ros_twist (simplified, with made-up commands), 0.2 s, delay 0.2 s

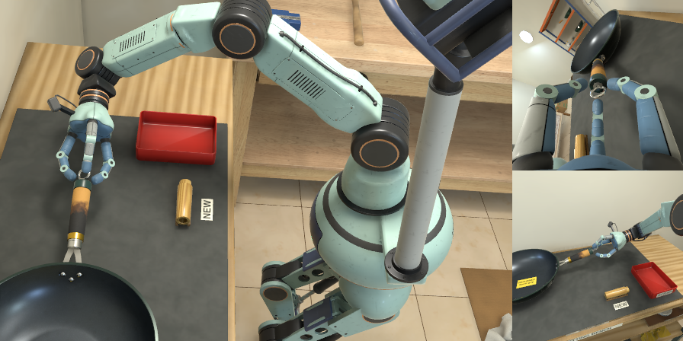R 556 153 137, -8 96 -26, 22 -24 -95, 35, tips 0 -26 146, 22 12 147, -22 13 147. Base. Camera 312 1032 1102, -7 -70 -72, -99 -4 13

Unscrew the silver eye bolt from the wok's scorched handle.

twist: {linear: {x: 0.000, y: 0.008, z: 0.002}, angular: {x: -0.18, y: 2.14, z: -0.58}}
gripper: {position: 0.034}
thumb: {thumb_x: 0.000, thumb_y: 0.013, thumb_z: 0.000}
index: {index_x: -0.013, index_y: -0.008, index_z: 0.000}
middle: {middle_x: 0.010, middle_y: -0.008, middle_z: 0.000}
cmd_vel: {linear: {x: 0.000, y: 0.000}, angular: {z: 0.00}}
